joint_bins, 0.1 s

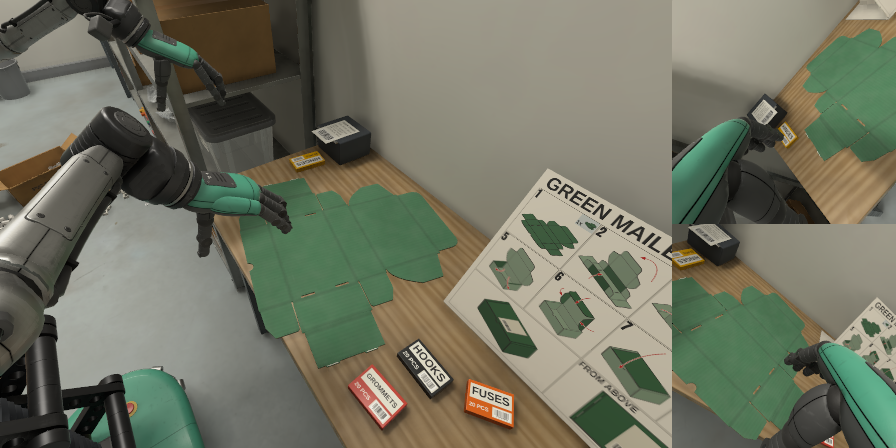R joints 112 44 -109 118 -119 69 -98, 491 -101 1011, 0 1 -100, 100 0 0, 96, tips 15 -12 123, 21 106 124, 4 106 125, -13 107 122, -28 104 102. L joints 59 58 -39 106 65 -79 18, 541 252 1060, 0 1 -100, -96 29 1, 96, tips 15 12 123, 21 -106 124, 4 -106 125, -13 -107 122, -28 -104 102. Torso joints 288. Base. Camera 410 -472 1394, 39 58 -72, 83 -56 1

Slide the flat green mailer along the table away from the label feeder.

128 130 128 129 128 127 127 255 128 128 128 128 128 128 128 128 128 128 128 128 128 128 128 129 127 127 129 127 127 129 255 128 128 128 128 128 128 128 128 128 128 128 128 128 128 128 128 128 143 128
